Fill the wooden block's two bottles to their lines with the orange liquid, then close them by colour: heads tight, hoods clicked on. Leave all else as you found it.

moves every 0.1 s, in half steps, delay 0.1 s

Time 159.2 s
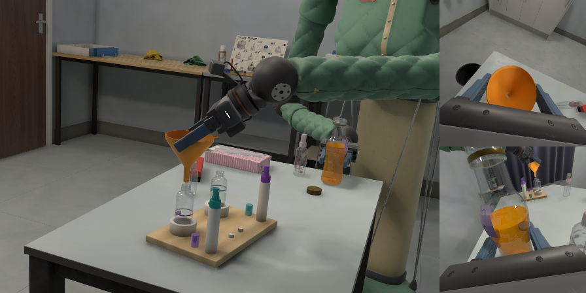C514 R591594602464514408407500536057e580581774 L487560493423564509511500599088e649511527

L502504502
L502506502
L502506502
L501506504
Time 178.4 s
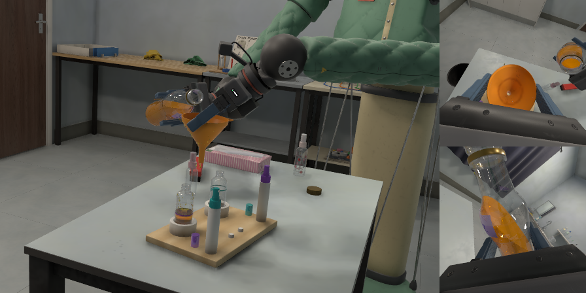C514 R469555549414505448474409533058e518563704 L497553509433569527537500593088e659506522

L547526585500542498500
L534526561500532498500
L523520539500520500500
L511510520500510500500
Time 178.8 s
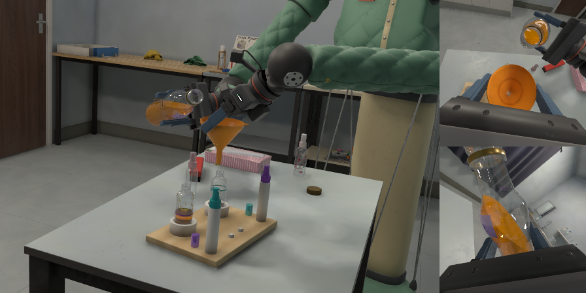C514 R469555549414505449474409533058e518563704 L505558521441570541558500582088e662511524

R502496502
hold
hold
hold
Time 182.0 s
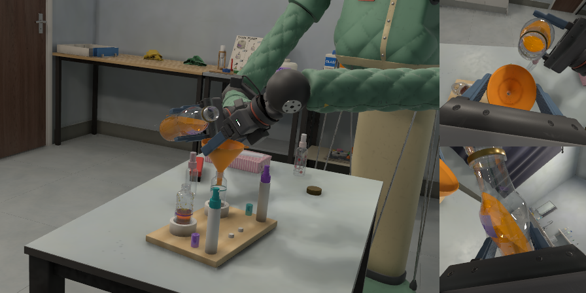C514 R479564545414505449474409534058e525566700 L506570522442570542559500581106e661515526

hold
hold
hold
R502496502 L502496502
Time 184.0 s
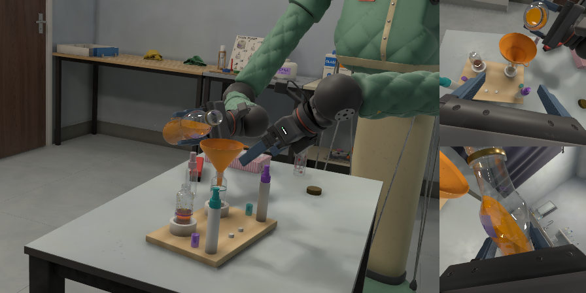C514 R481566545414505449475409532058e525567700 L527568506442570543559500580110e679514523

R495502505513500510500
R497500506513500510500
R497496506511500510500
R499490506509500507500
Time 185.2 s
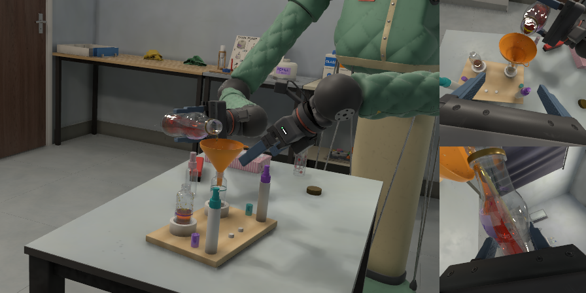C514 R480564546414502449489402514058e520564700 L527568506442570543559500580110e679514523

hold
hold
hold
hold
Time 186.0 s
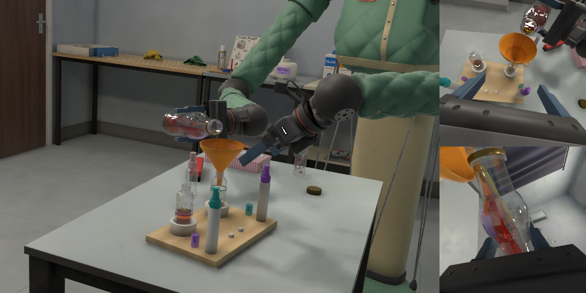C514 R480563546414502449489401514058e520564700 L527568506442570543559500580110e679514523

R499496504500500500500
hold
hold
hold
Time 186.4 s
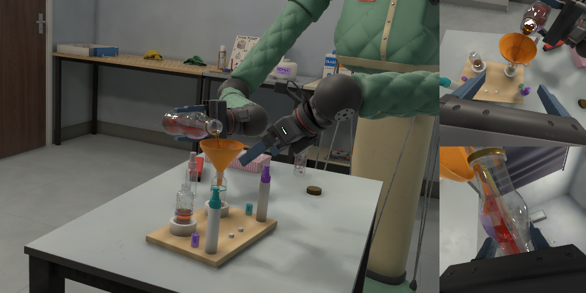C514 R480563546414502449489401513058e520564700 L527568506442570543559500580110e679514523

hold
R500494502
hold
hold
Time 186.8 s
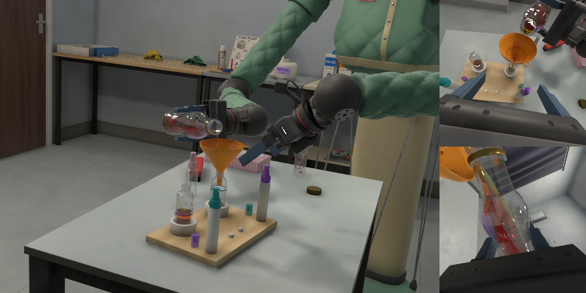C514 R480563546414502449489401513058e520564700 L527568506442570543559500580110e679514523

hold
hold
R501496504502500502500
hold
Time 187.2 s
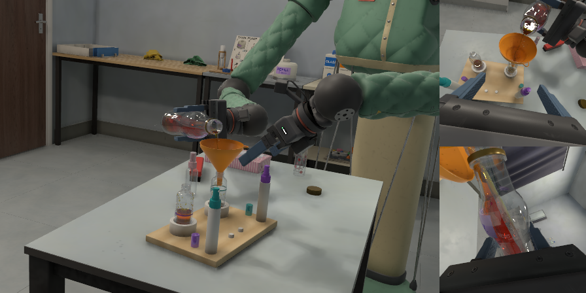C514 R480563546414502449490401513058e520564700 L527568506442570543559500580110e679514523

hold
R500494502
hold
hold
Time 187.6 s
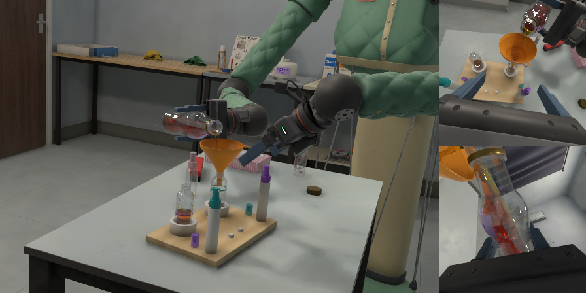C514 R480563546414502449490401512058e520563700 L527568506442570543559500580110e679514523

hold
hold
hold
hold
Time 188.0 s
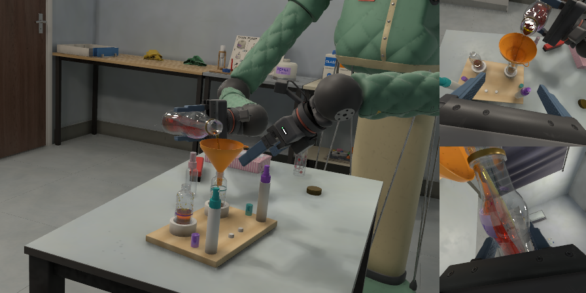C514 R480563546414502449490401513058e520563700 L527568506442570543559500580110e679514523

hold
R500494502502500500500
hold
hold
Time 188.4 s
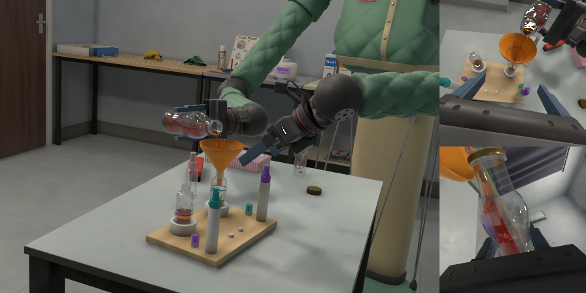C514 R480563546414502449491401512058e520563700 L527568506442570543559500580110e679514523

hold
hold
hold
hold
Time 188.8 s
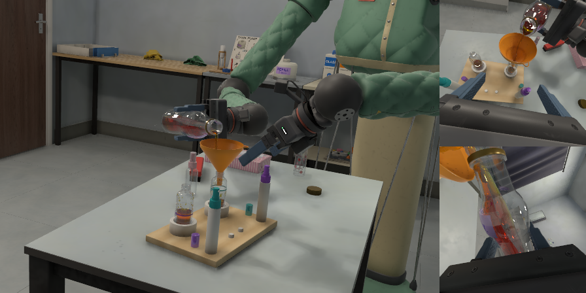C514 R480563546414502449491401512058e520563700 L527568506442570543559500580110e679514523

R499494504500500502500
hold
hold
hold
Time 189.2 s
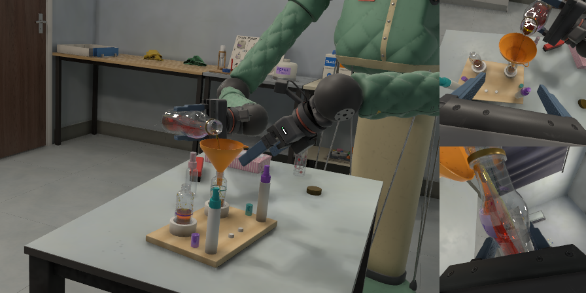C514 R480562546414502449491401511058e520563700 L527568506442570543559500580110e679514523

hold
hold
hold
R502496502502500500500
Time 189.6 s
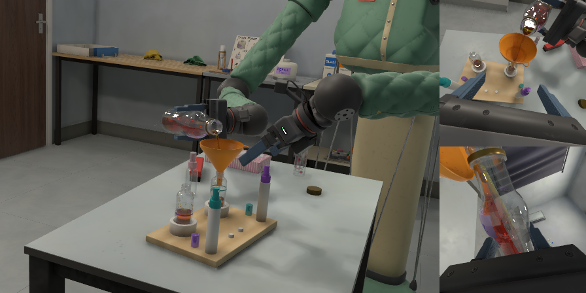C514 R480562546414502449491401511058e520563700 L527568506442570543559500580110e679514523

hold
hold
hold
hold
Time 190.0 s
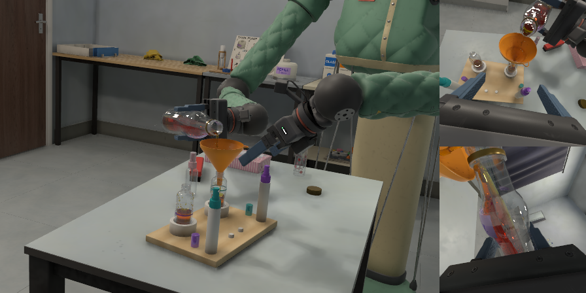C514 R480562546414502449492401510058e520563700 L527568506442570543559500580110e679514523

hold
hold
hold
hold
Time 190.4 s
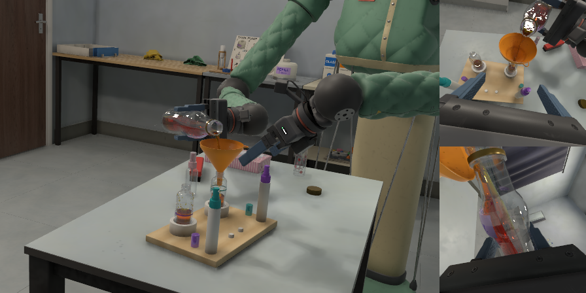C514 R480562546414502449492401510058e520563700 L527568506442570543559500580110e679514523

R499496504498500500500
hold
hold
hold
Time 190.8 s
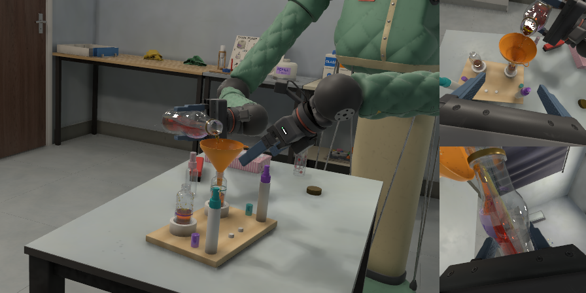C514 R480562546414502449491401511058e520563700 L527568506442570543559500580110e679514523

hold
hold
hold
hold
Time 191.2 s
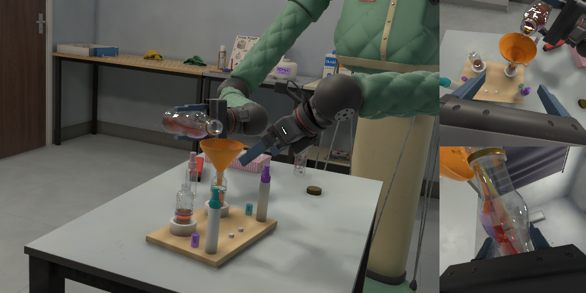C514 R480562546414502449491401511058e520563700 L527568506442570543559500580110e679514523

hold
hold
hold
hold
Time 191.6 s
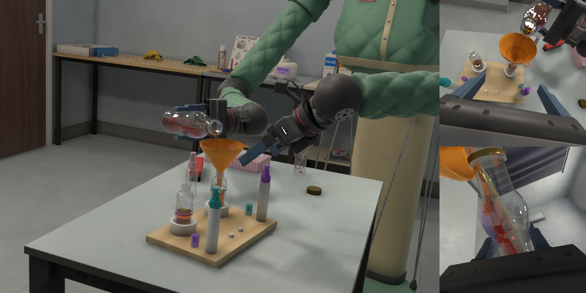C514 R480562546414502449491401511058e520563700 L527568506442570543559500580110e679514523

hold
hold
hold
hold
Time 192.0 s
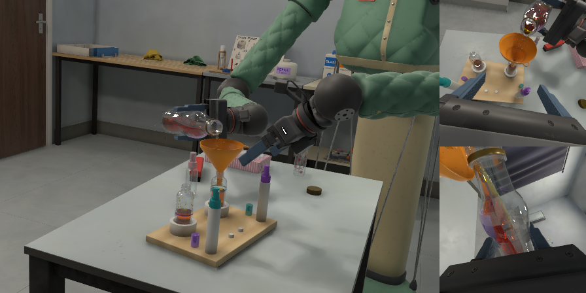C514 R480562546414502449491401511058e520563700 L527568506442570543559500580110e679514523

hold
hold
hold
hold
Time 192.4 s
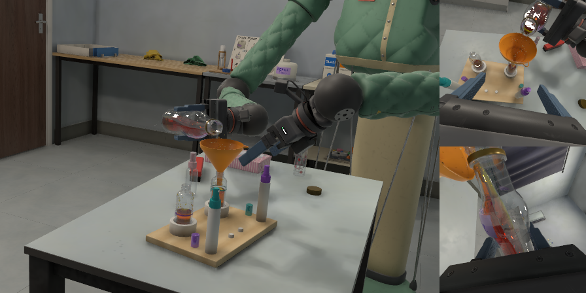C514 R480562546414502449491401511058e520563700 L527568506442570543559500580110e679514523

hold
hold
hold
R500502502495500495500
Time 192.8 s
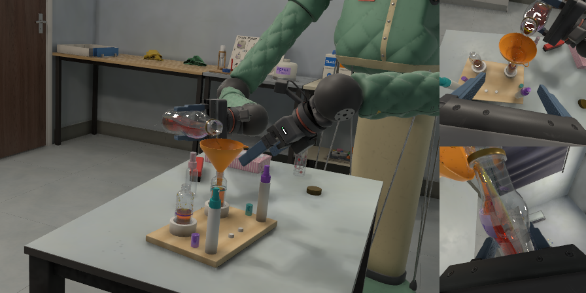C514 R480562546414502449491401511058e520563700 L527568506442570543559500580110e679514523

R500508502489500490500
R502512502486500488500
R502510500485500490500
R502508500489500492500
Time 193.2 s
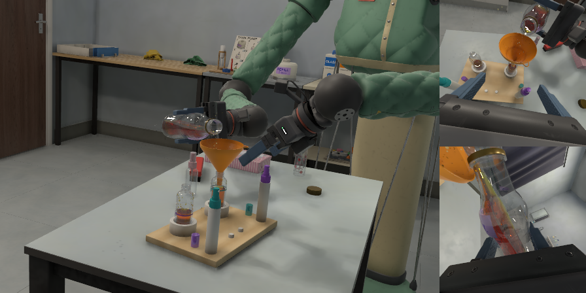C514 R480565546414504449484403520058e523565700 L527568506442570543559500580110e679514523

R500504502491500495500e504498486
R499502504495500495500
R500498502497500495500
hold
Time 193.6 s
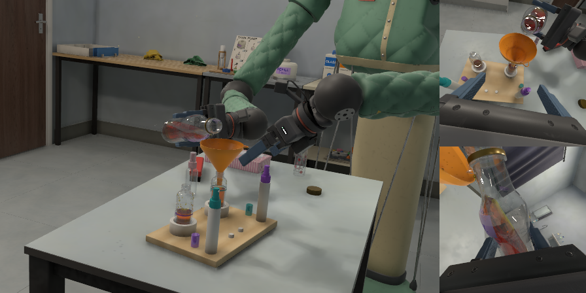C514 R480567545414505449481405524058e523565700 L527568506442570543559500580110e679513523

R502496502498500500500
hold
R499496504
hold
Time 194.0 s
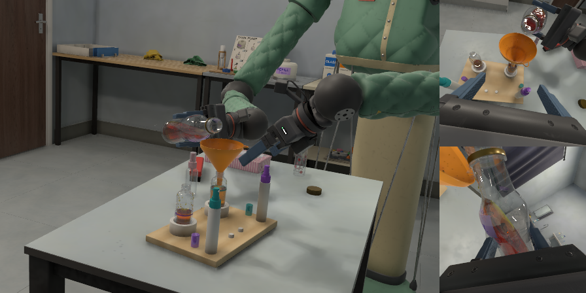C514 R480567545414504449480405525058e523566700 L527568506442570543559500580110e679513523

hold
hold
R499496504
hold
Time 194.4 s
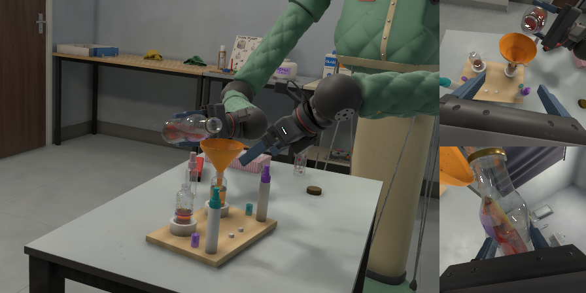C514 R480567545414504449480405525058e523566700 L527568506442570543559500580110e679513523

hold
hold
hold
hold
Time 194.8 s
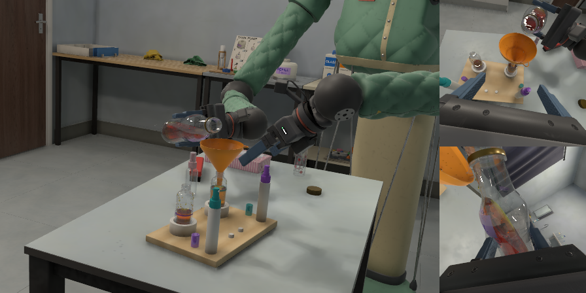C514 R480567546414504449480405525058e523566700 L527568506442570543559500580110e679513523

hold
hold
hold
R500492502 L493496509
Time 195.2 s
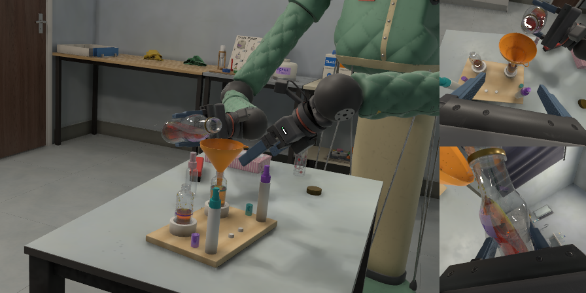C514 R480567546414504449480405525058e523566700 L527568506442570543559500580110e679513523

R501488504 L482498516
R503476505496500497500 L466500526500500498500
R507468507493498495500 L455502534
R517456510489496490500 L448502539498500498500
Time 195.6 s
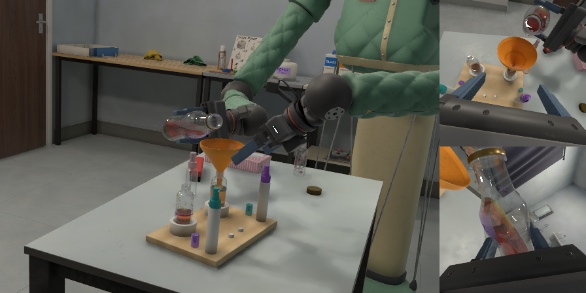C514 R481563546414505448479406527058e523566701 L520569511443570543559499580110e673515524

R528448518488494488500e497500508 L446502541e432504511
R543440524482492485500e500504514 L448498537500498498500
R554440530478492483500e507510521 L455498534500498498500
R568446536476490481500e519518525 L466500530
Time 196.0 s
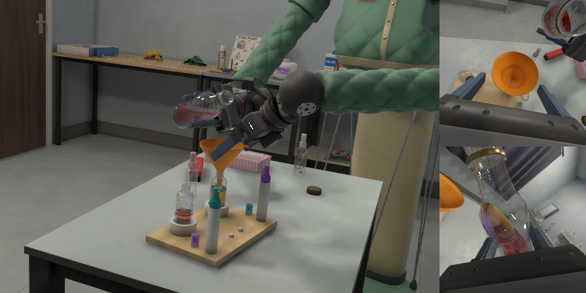C514 R489553550418507443467413537058e524567706 L510570518444571543559498581110e664515525

R575452541477490479500e526520530 L472496524
R583466544477490479500e532524535 L482494516
R588476547477490479500e537526537 L486496512
R592486549477490477500e543528542
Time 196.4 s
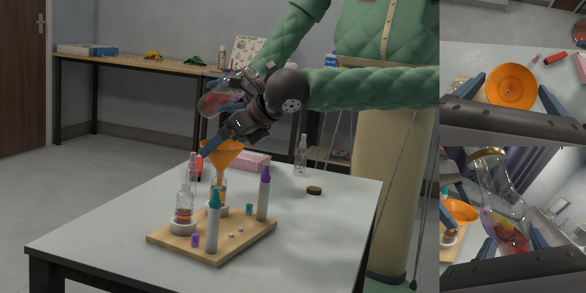C514 R506545558424510436451426547058e531572715 L506570522444571543559498581110e660515526

R592490551477488477500e546528545
R592498549479488479500e548528545
R594504551481490479500e550526547
R594506549481490477500e550522547
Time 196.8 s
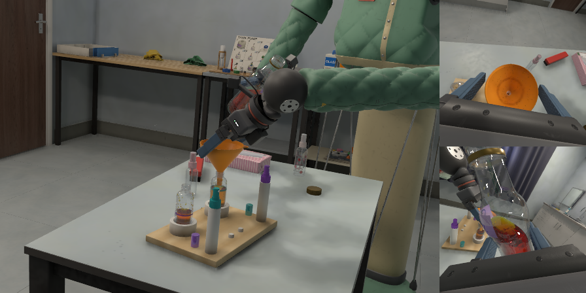C514 R525545568431511429437443552058e541578725 L505570522444571543559498581110e659515526

R594510549483490477500
R594516549483488479500
R592518549485488480500
R590524551485490480500e551514557
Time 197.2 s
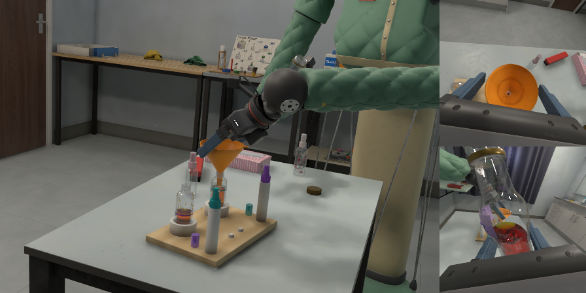C514 R544549578439513422425461553057e553583738 L505570522444571543559498581110e659515526

R588526549487490480500
R588532549487488480500
R588534547489488480500
R584540546488490482500
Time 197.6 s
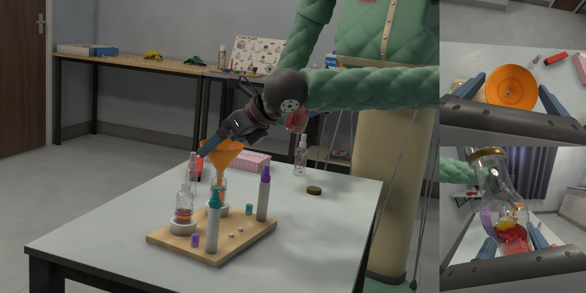C514 R563555588447514416416477549057e565584751 L505570522444571543559498581110e659515526

R584546546490490483500
R581554543492488485500e538494560
R573556538492488485500e529490554
R562564535494490487500e528490548
